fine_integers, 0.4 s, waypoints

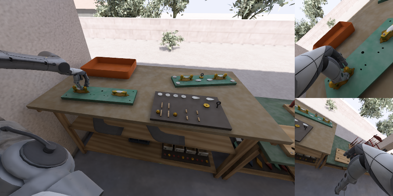R 501 -450 255, 0 0 -100, 100 0 0, 104, tips 9 -10 133, 25 112 135, 7 113 135, -11 113 131. L 482 716 67, -1 0 -100, -98 -18 1, 23, tips 15 -31 134, 26 -70 136, 7 -70 135, -11 -44 70. Base. Head 29 39. Camera 127 43 483, 68 38 -63, 49 -87 0
50121,-45035,25458,-22209,-22192,26,10370,876,-996,13308,2490,11225,13492,653,11268,13534,-1139,11308,13135,48179,71598,6705,24050,-20077,-159,2258,1531,-3103,13448,2594,-6979,13553,704,-6984,13542,-1074,-4421,6950,0,0,0,5133,6743

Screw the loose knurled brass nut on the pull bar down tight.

50121,-45032,25467,-22211,-22188,2,10370,877,-993,13308,2491,11222,13493,655,11266,13535,-1140,11305,13136,48323,71349,6668,28748,-12754,-29,2310,1567,-3042,13380,2523,-6980,13553,703,-6989,13539,-1076,-4376,7157,-1,6,-2,5107,6748
